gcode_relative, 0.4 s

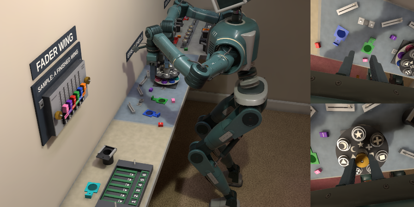R 352 118 967, 0 1 -100, 8 -100 -1, 29. L 366 351 1024, 1 0 -100, 5 -100 0, 36. Base. Camera -32 1954 1885, 20 -83 -53, -97 -24 0

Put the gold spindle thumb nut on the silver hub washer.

T1 G91 G1 X1.1 Y0.1 Z-0.1 A-0.4 B0.3 C-44.8 S19.3
